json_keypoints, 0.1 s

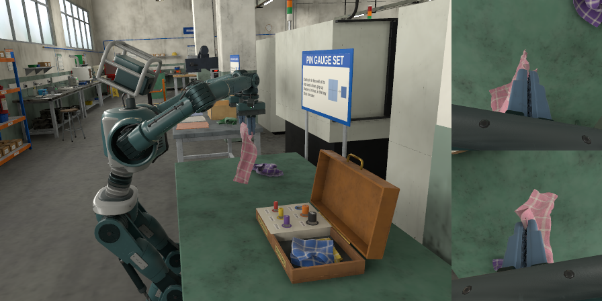R 514 -106 326, 0 0 -100, -100 -3 0, 3. L 516 120 331, 0 1 -100, 100 2 0, 2. Base. Camera 225 -1511 634, 12 96 -26, 99 -14 -5
{"right": {"points": [514.0, -106.8, 446.3, 525.8, -105.9, 326.4, 502.9, -106.6, 326.3]}, "left": {"points": [516.3, 119.5, 450.9, 527.2, 120.5, 330.9, 505.4, 120.1, 330.9]}, "base": [0.0, 0.0, 0.000]}

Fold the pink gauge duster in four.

{"right": {"points": [513.9, -106.9, 445.9, 524.5, -106.4, 325.9, 504.0, -107.0, 325.9]}, "left": {"points": [516.3, 120.0, 450.6, 526.3, 121.1, 330.6, 506.2, 120.8, 330.6]}}
